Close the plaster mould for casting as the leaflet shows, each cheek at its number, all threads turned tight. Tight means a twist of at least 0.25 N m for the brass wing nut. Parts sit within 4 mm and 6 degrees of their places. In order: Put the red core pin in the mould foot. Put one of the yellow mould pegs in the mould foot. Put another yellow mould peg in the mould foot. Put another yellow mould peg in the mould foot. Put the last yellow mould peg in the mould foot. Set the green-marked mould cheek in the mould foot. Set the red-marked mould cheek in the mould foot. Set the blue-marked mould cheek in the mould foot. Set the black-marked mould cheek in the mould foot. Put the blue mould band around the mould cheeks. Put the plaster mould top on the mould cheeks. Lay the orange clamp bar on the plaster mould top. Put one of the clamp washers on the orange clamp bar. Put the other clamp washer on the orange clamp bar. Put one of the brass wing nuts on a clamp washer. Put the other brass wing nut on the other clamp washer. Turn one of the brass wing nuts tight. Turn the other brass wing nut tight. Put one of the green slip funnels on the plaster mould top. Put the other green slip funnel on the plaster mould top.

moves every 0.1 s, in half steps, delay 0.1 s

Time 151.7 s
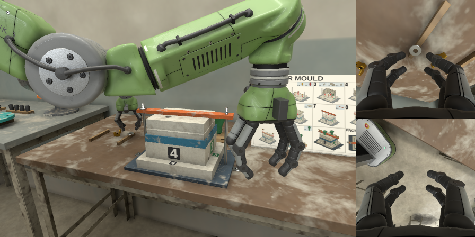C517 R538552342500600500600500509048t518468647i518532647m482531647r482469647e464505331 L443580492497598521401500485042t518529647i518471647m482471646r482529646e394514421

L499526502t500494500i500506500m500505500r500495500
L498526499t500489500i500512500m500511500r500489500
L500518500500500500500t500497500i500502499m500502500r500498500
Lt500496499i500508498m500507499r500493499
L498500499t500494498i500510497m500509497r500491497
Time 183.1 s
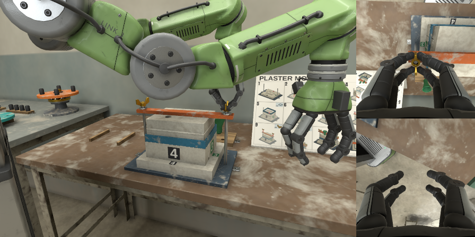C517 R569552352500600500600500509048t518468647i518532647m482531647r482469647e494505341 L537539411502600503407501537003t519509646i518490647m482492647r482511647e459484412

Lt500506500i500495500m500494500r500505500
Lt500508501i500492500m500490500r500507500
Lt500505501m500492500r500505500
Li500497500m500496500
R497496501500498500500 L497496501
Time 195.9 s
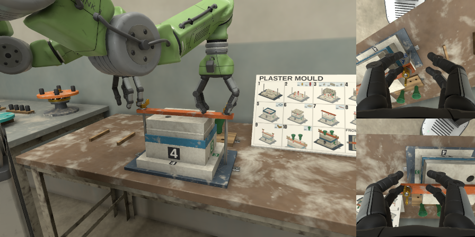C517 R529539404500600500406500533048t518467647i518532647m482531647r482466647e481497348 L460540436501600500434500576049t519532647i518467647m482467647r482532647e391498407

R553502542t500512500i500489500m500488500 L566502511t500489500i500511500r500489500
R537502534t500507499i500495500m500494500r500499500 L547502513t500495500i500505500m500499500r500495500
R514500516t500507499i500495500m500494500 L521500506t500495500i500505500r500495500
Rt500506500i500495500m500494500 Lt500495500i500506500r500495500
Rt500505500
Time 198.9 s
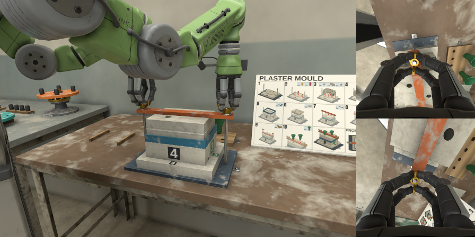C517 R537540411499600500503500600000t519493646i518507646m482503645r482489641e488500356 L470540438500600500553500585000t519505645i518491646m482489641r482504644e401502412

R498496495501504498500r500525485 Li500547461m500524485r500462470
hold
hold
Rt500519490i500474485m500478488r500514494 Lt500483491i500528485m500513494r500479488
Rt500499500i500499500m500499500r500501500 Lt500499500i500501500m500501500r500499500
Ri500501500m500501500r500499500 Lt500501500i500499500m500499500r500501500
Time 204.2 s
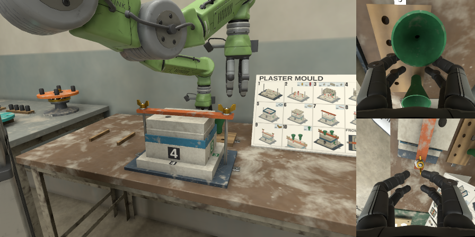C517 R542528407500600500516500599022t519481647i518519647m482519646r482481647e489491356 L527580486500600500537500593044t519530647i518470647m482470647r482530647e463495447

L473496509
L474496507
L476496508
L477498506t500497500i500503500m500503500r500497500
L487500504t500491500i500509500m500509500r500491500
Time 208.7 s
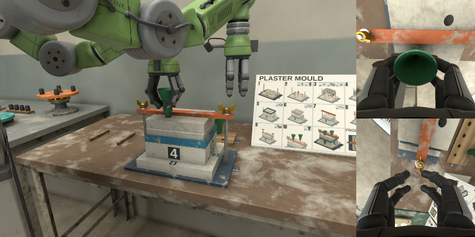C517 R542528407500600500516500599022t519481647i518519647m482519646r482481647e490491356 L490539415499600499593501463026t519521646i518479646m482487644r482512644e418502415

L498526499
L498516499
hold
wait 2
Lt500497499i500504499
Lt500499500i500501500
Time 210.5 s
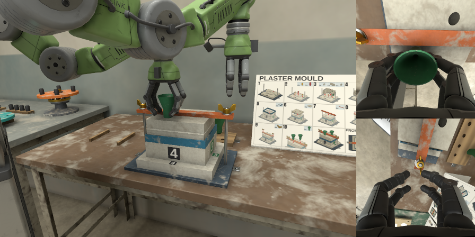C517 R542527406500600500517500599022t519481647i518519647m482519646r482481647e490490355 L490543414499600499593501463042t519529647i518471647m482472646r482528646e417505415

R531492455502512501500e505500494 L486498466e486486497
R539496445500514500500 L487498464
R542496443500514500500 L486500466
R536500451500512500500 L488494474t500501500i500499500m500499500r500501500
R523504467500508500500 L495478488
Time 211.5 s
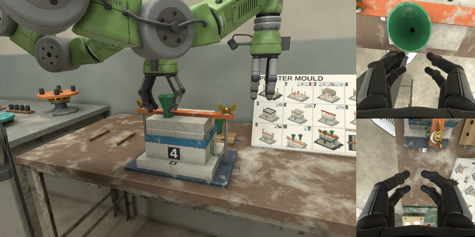C517 R554527391499600501530500595022t519481647i518519647m482519646r482481647e493491352 L492536402499600499597501476044t519530647i518470647m482471646r482529646e423496413

L590476512501466498500
L588482544501468498500
L572494570499470497500
L558506590499470497500
R496498500 L546516604502470496500
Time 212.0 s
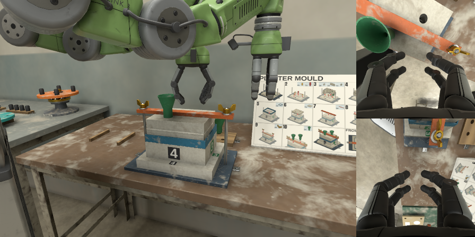C517 R555527390499600501530500595022t519481647i518519647m482519646r482481647e493491351 L514532410498600499600502506044t519530647i518470647m482470646r482529646e442491414

L538522611502470496500
L533526613501472498500
L532530610501472498500
L531538607503470499500
L527544594504470497500
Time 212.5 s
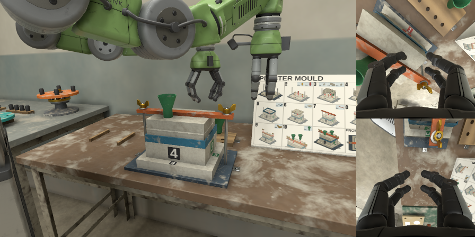C517 R555527390500600501530500595022t519481647i518519647m482519646r482481647e493491351 L525539438499600498595502532044t519530647i518470647m482470646r482529646e453492425

L521546578504474497500
L512544557502482496500
L504536536501488498500
L500526518
hold
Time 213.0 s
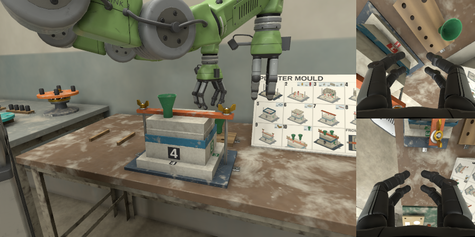C517 R555527390500600501530500595022t519481647i518519647m482519646r482481647e493491351 L530550454499600499587501549044t519530647i518470647m482470646r482529646e457494430

L497502501
hold
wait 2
R497498501
hold
R497498501
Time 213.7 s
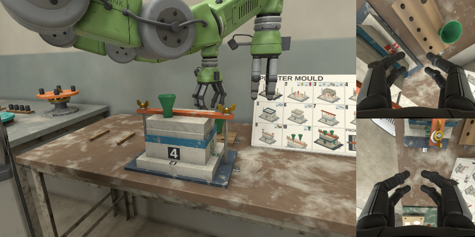C517 R555527391499600501530500595022t519481647i518519647m482519646r482481647e493491351 L530551454500600499587501549044t519530647i518470647m482470646r482529646e457495430

R497498501
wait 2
B504498500
B513494500
B525490500
B533487500
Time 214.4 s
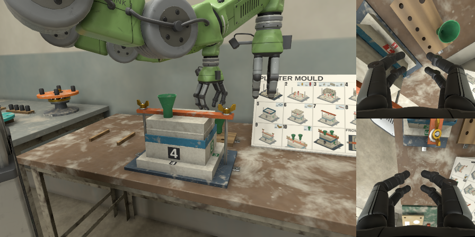C517 R558526392500600501530499595022t519481647i518519647m482519646r482481647e499491353 L534550455500600500587500549044t519530647i518470647m482470646r482529646e462495432

B532487500
B524490500
hold
hold
L477486493502498496500
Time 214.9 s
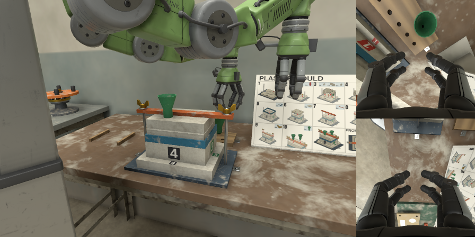C517 R572528396499600500530500595022t519481647i518519647m482519646r482481647e508490356 L547552459499600499587501548044t519530647i518470647m482470646r482529646e472495435

hold
L499502502500500500500
L513508506
hold
hold
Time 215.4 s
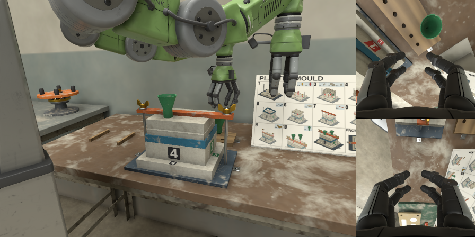C517 R570527395499600500530500595022t519481647i518519647m482519646r482481647e509491356 L545551459500600500587501549044t519530647i518470647m482470646r482529646e472495435

hold
hold
R490494497 L492498498
L502514505500496500500
L514534512500492500500
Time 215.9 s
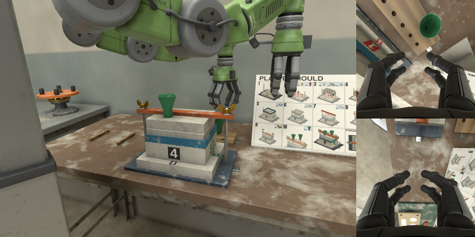C517 R569527395500600501530499595022t519481647i518519647m482519646r482481647e509491356 L545552459500600500587500550044t519530647i518470647m482470646r482529646e473495435

L525554517500488500500
L530564520501486498500
L526560515501488498500
L519550512501490498500
L507540517502492496500
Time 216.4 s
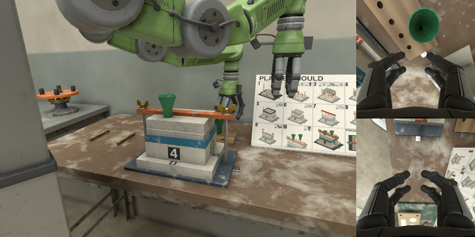C517 R570527395499600501530500595022t519481647i518519647m482519646r482481647e509491356 L552567463499600499581501559044t519530647i518470647m482470646r482529646e480494438

L496534525502492496500
L493536519501494498500
L497540510
L497540501
L498532499
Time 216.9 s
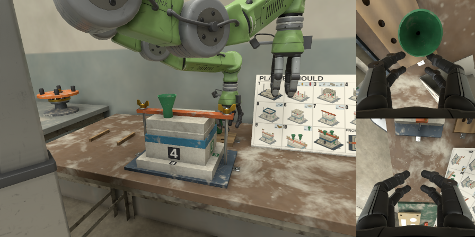C517 R570527395499600501530500595022t519481647i518519647m482519646r482481647e509491356 L552578467500600500579500562044t519530647i518470647m482470646r482529646e482494441

L496518498
hold
hold
L492498512
L487500527
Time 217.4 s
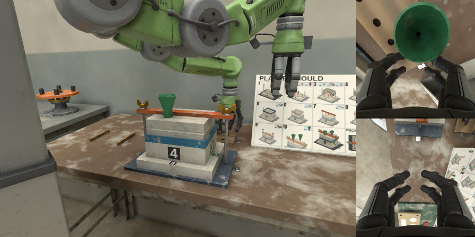C517 R570527395500600501530500595022t519481647i518519647m482519646r482481647e509491356 L552580468500600500579500562044t519530647i518470647m482470646r482529646e482495441

L482498531
L479496528
L478496522
L477498520t500497500i500503500m500502500r500498500
L485498513t500492500i500509500m500508500r500492500
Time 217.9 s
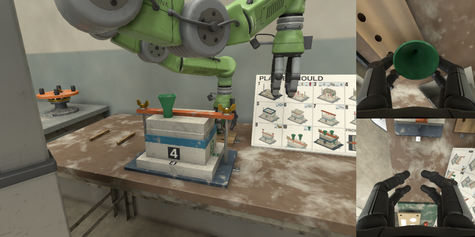C517 R570527395499600501530500595022t519481647i518519647m482519646r482481647e509491356 L547580475500600500579500562043t519529647i518471647m482471646r482529646e479496444

L494502504t500488500i500513500m500512500r500489500
Lt500490500i500511500m500511500r500489500
Lt500497499i500506498m500505499r500495499
Lt500496498i500509496m500505498r500495498
hold
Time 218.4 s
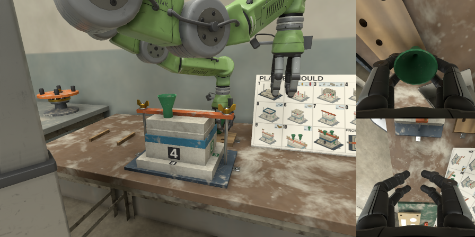C517 R570527395499600501530500595022t519481647i518519647m482519646r482481647e509491356 L547580476500600500579500562026t519521647i518480647m482483646r482517645e479496444

Lt500491497i500510497m500506498r500494498
Li500509498m500504499r500496499
L498496499
L498484499
L496468498500498500500
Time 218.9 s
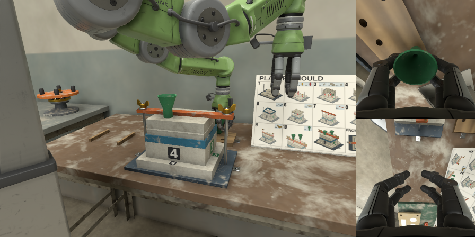C517 R570527395499600501530500595022t519481647i518519647m482519646r482481647e509491356 L547579476500600500579500562025t519520646i518479647m482488644r482512644e479496444

L495458497500494500500
L491452491500488500500
L483446480500470500500
L476444468500452500500
L468440457497440501500
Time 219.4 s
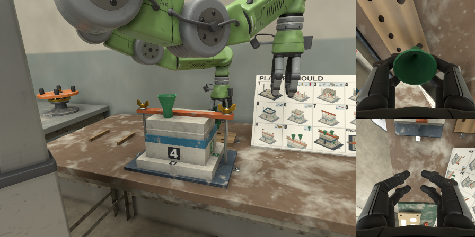C517 R570527395499600501530500595022t519481647i518519647m482519646r482481647e509491356 L544567472501600501564499577025t519520646i518479647m482488644r482512644e473498440

L464436451497432501500
L460430446499428502500t500493498i500511496
L458424445499428502500
L458420445499426502500
L460422446497428501500
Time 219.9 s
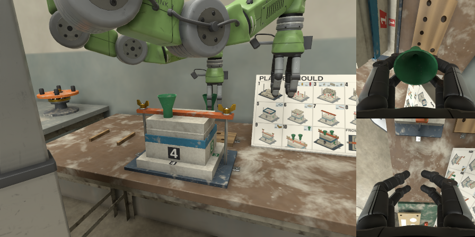C517 R570527395499600501530500595022t519481647i518519647m482519646r482481647e509491356 L534548458501600501506499600025t519520647i518479647m482488644r482512644e461495432

L460426446496428503500
L459436444496428503500
L455452437498426504500e462476474
L456470431499428502500e459496475
L460488433499436502500e462508477
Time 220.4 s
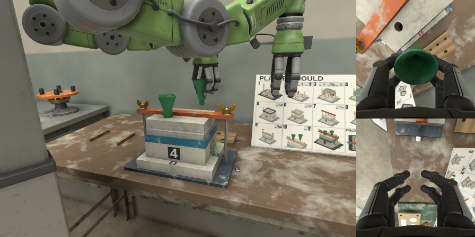C517 R570527395499600501530500595022t519481647i518519647m482519646r482481647e509491356 L523533443501600500444500583025t519520647i518479647m482488644r482512644e450488425

L463504439497446501500e467512481
L471510454497458501500e475514487
L481508470499472502500
L489506486499486502500
L496502494
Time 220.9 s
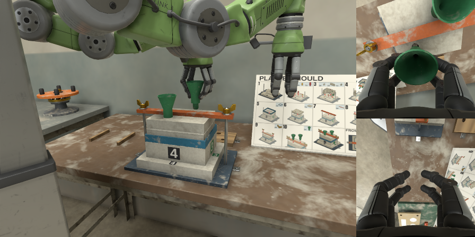C517 R570527395499600501530500595022t519481647i518519647m482519646r482481647e509491356 L517535433500600500420500560025t519520647i518479647m482488644r482512644e443491422

hold
hold
L496508498
L496516498503500499500
L496522500
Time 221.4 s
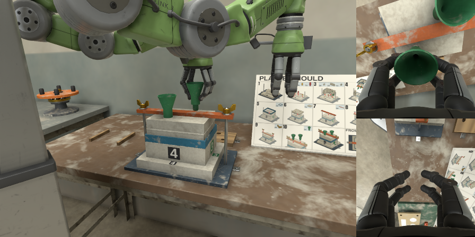C517 R570527395500600501530500595022t519481647i518519647m482519646r482481647e509491356 L517536432500600501420500560025t519520647i518479647m482488644r482512644e443492422

L497524501
L498526499
L498524499
L498516499
hold
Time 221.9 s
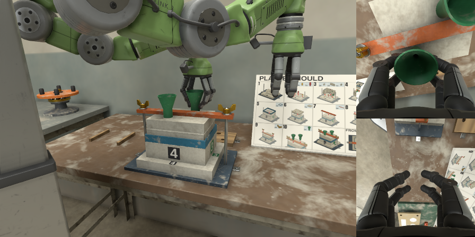C517 R570527395499600501530500595022t519481647i518519647m482519646r482481647e509491356 L517543432500600501420500560025t519520647i518479647m482488644r482512644e442495422

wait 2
Lt500496499i500505499
Lt500499500i500501500
Lt500501500i500499500m500499500r500501500
Lt500502500i500499500m500498500r500502500
Lt500502499i500498499m500497500r500503500
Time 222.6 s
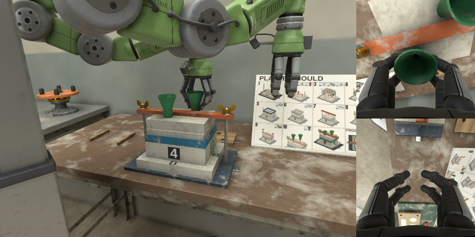C517 R570527395499600501530500595022t519481647i518519647m482519646r482481647e509491356 L517543432501600501420500560028t519522647i518478647m482488644r482512644e442495422

Lt500503499i500497499m500496500r500504500
Lt500507500i500493500m500488502r500512502
Lt500506500i500495500m500487502r500512502
Lr500510502
Lt500501500m500494501r500506501
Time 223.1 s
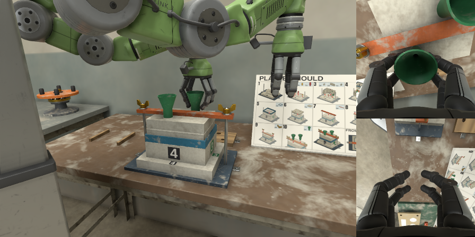C517 R570527395499600501530500595022t519481647i518519647m482519646r482481647e509491356 L517543432501600501420500560041t519529646i518472646m482476646r482524646e442495422

L502498505
L508498515
L513500522
L518500527m500499500
L520498528
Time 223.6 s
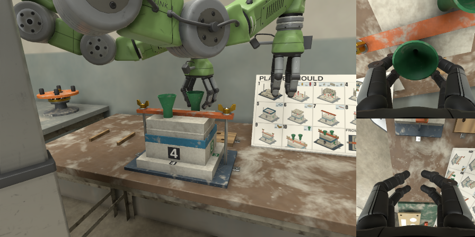C517 R570527395500600501530500595022t519481647i518519647m482519646r482481647e509491356 L520543436500600501420500560042t519529646i518471646m482472646r482528646e445495423

L518498527
L512492520t500506500i500494500m500494500r500507500
L504478509t500509500i500490500m500491500r500510500
L493474510500496500500
L480486521500490500500i500495500
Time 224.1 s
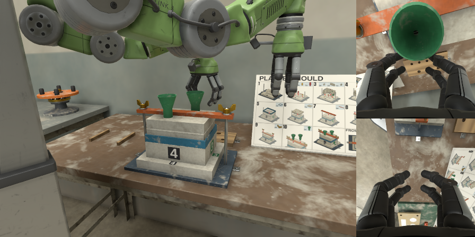C517 R570527395499600501530500595022t519481647i518519647m482519646r482481647e509491356 L523540441500600501420500560055t519536646i518465646m482465646r482535646e449493425

L466502541500482500500
L454516560500474500500
L444522575500470500500
L436518587500466500500
L433514594502464501500
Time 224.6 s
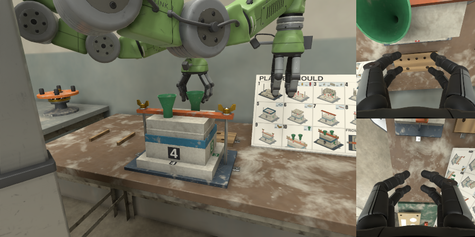C517 R570527395499600501530500595022t519481647i518519647m482519646r482481647e509491356 L513542456500600500409500542060t519538646i518462646m482463646r482538646e442494427

L435514595502462501500
L433518594502462501500
L431518593500462500500
L432518591500462500500
L428516589502462501500
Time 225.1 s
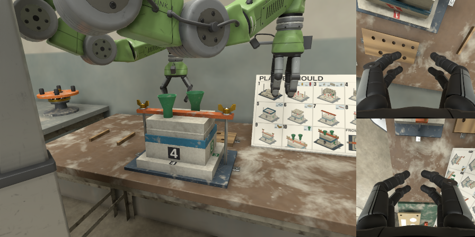C517 R570527395499600501530500595022t519481647i518519647m482519646r482481647e509491356 L496547481500600500400500509060t519538646i518462646m482463646r482538646e438496431

L432514582502466501500
L440510571502470501500
L453508553502476501500
L468504538502484501500
L480500521502490501500
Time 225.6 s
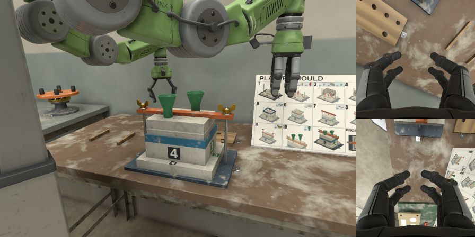C517 R570527395500600501530500595022t519481647i518519647m482519646r482481647e509491356 L481550499500600499402500481060t519538646i518462646m482463646r482538646e437496437

L492498507
hold
hold
hold
L498500499
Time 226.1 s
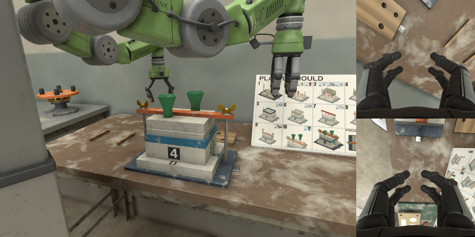C517 R570527395500600501530500595022t519481647i518519647m482519646r482481647e509491356 L479550501500600500402500478060t519538646i518462646m482463646r482538646e437496437

hold
hold
hold
hold
hold
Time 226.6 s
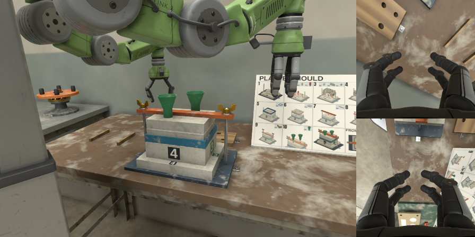C517 R570527395500600501530500595022t519481647i518519647m482519646r482481647e509491356 L479551502500600500402500478060t519538646i518462646m482463646r482538646e437496437

hold
hold
hold
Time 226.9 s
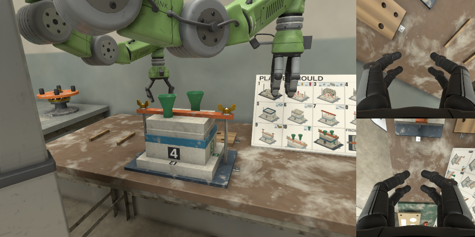C517 R570527395500600501530500595022t519481647i518519647m482519646r482481647e509491356 L479551502500600500402500478060t519538646i518462646m482463646r482538646e437496437

hold
hold
hold
hold
hold
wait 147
done
